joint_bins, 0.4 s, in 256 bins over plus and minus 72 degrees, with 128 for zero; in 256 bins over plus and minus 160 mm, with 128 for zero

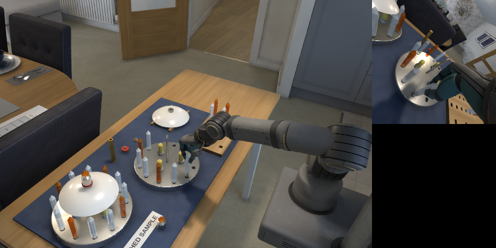R joints -101 45 -92 122 44 33 8, 459 116 940, 0 -1 -100, 95 -32 0, 6, tips 13 26 104, 13 50 106, 6 38 53. Torso joints 509. Base. Camera 143 774 1607, 36 -72 -59, -88 -47 4

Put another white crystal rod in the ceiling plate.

129 128 130 129 129 126 128 0 128 128 128 128 128 128 128 128 128 128 128 128 128
